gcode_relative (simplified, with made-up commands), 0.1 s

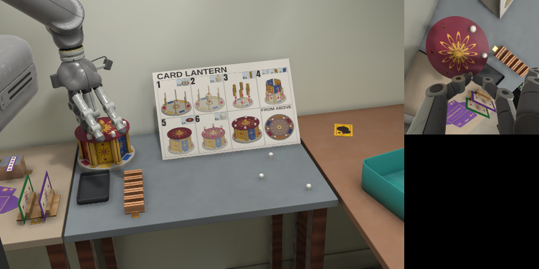R 609 20 135, -5 -5 -100, -71 -70 7, 3, tips 0 -14 176, 30 121 160, 0 12 178, -30 125 157. Camera -506 -407 688, 88 11 -46, 9 -99 -6

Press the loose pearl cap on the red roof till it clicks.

G91 G1 X0.0 Y0.0 Z0.0 A0.0 B0.0 C0.0 S0.0
M100 (thumb) 0.0 1.4 0.0
M100 (middle) 0.0 -1.2 0.0
